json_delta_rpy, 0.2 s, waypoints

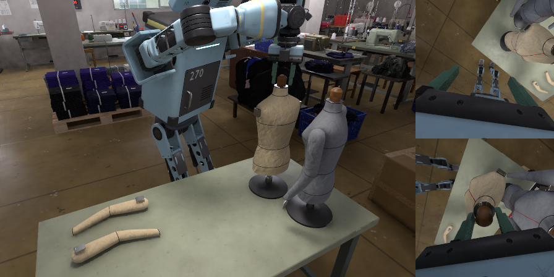R 508 -70 475, 0 0 -100, 96 27 0, 47. L 411 135 543, 0 0 -100, 0 -100 0, 110. Base. Camera 851 -973 733, -53 71 -47, 80 60 0

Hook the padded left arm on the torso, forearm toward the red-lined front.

{"right": {"position": {"x": -0.5, "y": -0.1, "z": 3.5}, "rotation": {"roll": 0.0, "pitch": -0.1, "yaw": 0.0}, "grip": 0.68}, "left": {"position": {"x": 0.1, "y": 0.0, "z": 0.1}}, "base": {"forward": -0.1, "left": 0.0, "turn_left": 0.0}}
